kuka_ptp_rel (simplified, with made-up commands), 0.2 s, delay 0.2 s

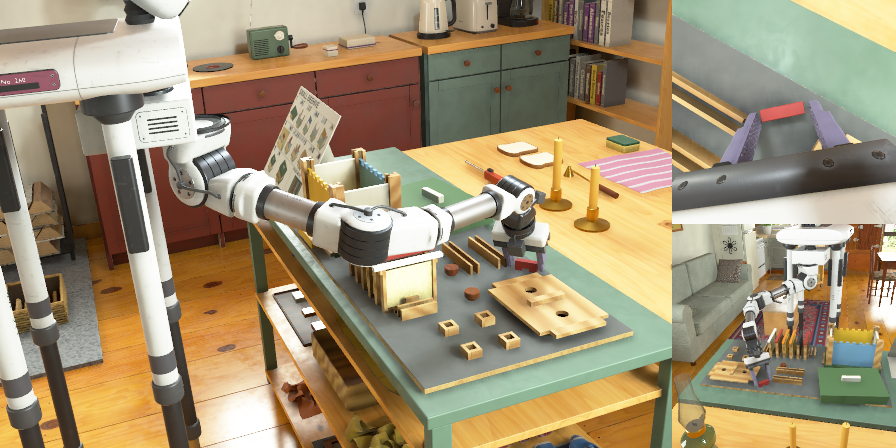R joints 47 78 -88 73 -91 63 -26, 911 -28 35, 30 35 -89, 76 -65 0, 60. Torso joints 646. Base. Camera 236 -1453 807, 16 91 -39, 98 -21 -7

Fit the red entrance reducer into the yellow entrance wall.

GRIP(39.5)
